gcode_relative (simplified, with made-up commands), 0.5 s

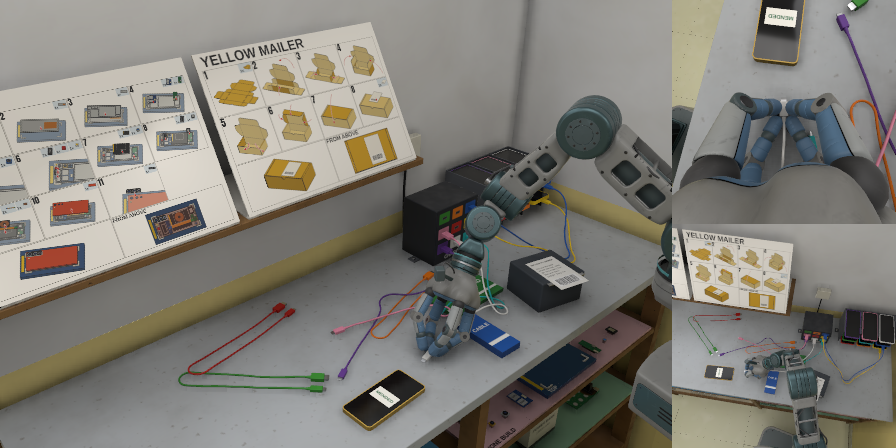R 467 365 23, -23 58 -78, 86 -25 -44, 14, tips 0 -17 157, 16 0 157, 0 16 157, -16 0 157. Base. Camera -368 1014 854, 78 -41 -47, -47 -88 -1

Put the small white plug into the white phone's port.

G91 G1 X-0.8 Y1.3 Z-0.5 A0.0 B0.0 C0.0 S9.2
M100 (thumb) 0.0 -9.2 -0.1
M100 (index) 9.6 0.0 -0.2
M100 (middle) 0.0 -15.3 -5.7
M100 (ring) 15.0 0.0 -5.5
